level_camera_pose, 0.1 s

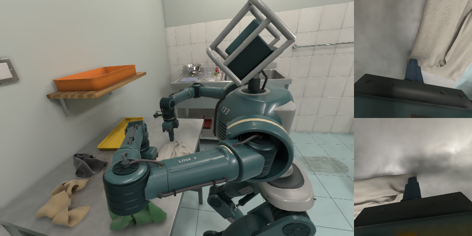R -78 488 778, 0 100 0, 28 0 96, 0. L -178 487 532, 0 100 0, 96 0 -27, 0. Base. Camera 1330, -4 42 91, 99 10 0
R480622445500600500528500596000 L456622383500600500596500473000 B500500500

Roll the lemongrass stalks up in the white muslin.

R481623445500600500528500596003 L455623383500600500596500473001
